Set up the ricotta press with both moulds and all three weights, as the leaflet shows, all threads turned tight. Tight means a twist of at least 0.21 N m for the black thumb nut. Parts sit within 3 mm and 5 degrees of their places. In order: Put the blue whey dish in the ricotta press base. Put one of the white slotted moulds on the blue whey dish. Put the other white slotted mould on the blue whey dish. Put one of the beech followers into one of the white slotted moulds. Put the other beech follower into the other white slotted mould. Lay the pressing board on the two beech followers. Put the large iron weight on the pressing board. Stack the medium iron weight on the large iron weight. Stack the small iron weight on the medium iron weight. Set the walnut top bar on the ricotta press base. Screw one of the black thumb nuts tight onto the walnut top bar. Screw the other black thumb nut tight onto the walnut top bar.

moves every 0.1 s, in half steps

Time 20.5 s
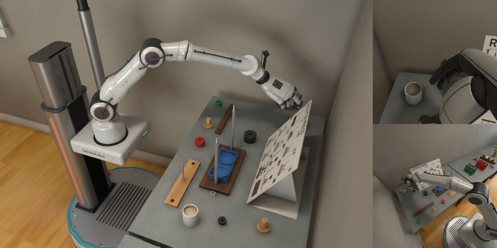C539 R609725568530587538579500438072t521520677i534613678m509613678r486557594l470556585e459652555

R582548526514510488500
R572552506512510487500
R557552489510510488500
R535544480507508492500
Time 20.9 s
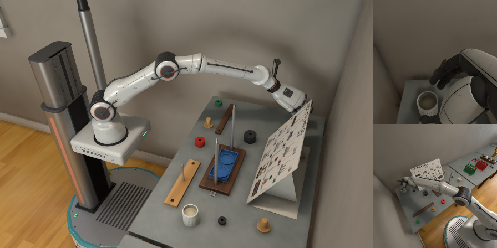C539 R625736571538581544574501433072t521520677i534613678m509613678r486557594l470556585e471669556

R516528487
R504514496
hold
hold
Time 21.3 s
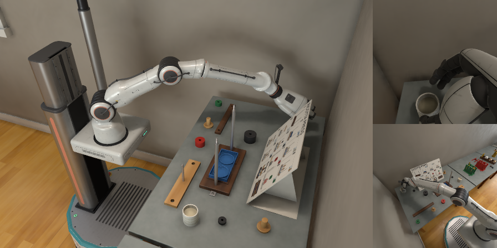C539 R628741570540580544573501432072t521520677i534613678m509613678r486557594l470556585e473673556

hold
hold
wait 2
R496496497
hold
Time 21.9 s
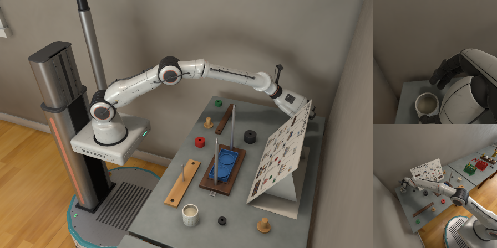C539 R628741570541580544573501432072t521520677i534613678m509613678r486557594l470556585e473672556

hold
hold
R501512502
R504526507t500503500i500497500m500497500
R507538510i500498500m500498500r500500499
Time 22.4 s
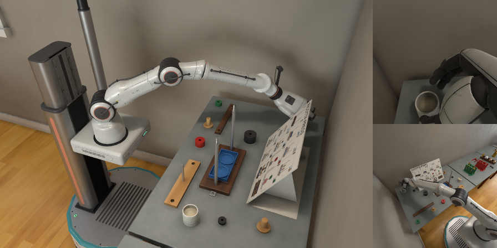C539 R628743570540580544573501432072t521520677i534613678m509613678r486557594l470556585e474675556

R506534508t500508499i500496499m500496499r500500497l500500498
R503530505t500501500i500499500m500499500r499500500l500499500
R503520505t500505500i500496500m500496500r500500499l500500499
R501510502t500499500i500500501m500499500r500500501l500500501
